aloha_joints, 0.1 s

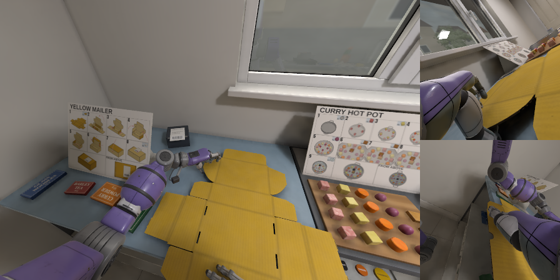R joints -2 37 -20 143 46 -57 -39, 220 -50 767, 8 21 -98, 29 93 22, 28, tips 55 104 74, 26 141 101, 4 153 102, -19 135 107. L joints 54 21 -12 75 88 -53 -69, 614 109 805, 35 -48 -80, -47 65 -60, 30, tips 16 -16 107, 16 -78 107, 6 -43 75, -10 -40 66. Torso joints 389. Base. Camera 183 21 1283, 78 19 -60, 24 -97 0
[0.940, 0.359, -0.209, 1.311, 1.535, -0.928, -1.205, 0.31, 0.016, -0.016, 0.107, 0.016, -0.078, 0.107, 0.006, -0.043, 0.075, -0.010, -0.040, 0.066, -0.035, 0.648, -0.346, 2.500, 0.809, -0.989, -0.675, 0.29, 0.055, 0.104, 0.074, 0.026, 0.141, 0.101, 0.004, 0.153, 0.102, -0.019, 0.135, 0.107, 0.389, 0.000, 0.000, 0.000]

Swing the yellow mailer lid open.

[0.936, 0.351, -0.204, 1.298, 1.547, -0.926, -1.225, 0.30, 0.017, -0.015, 0.107, 0.016, -0.078, 0.107, 0.006, -0.043, 0.075, -0.010, -0.040, 0.066, -0.067, 0.514, -0.355, 2.482, 0.652, -0.948, -0.604, 0.30, 0.055, 0.104, 0.074, 0.026, 0.144, 0.097, 0.005, 0.153, 0.102, -0.018, 0.144, 0.098, 0.389, 0.000, 0.000, 0.000]
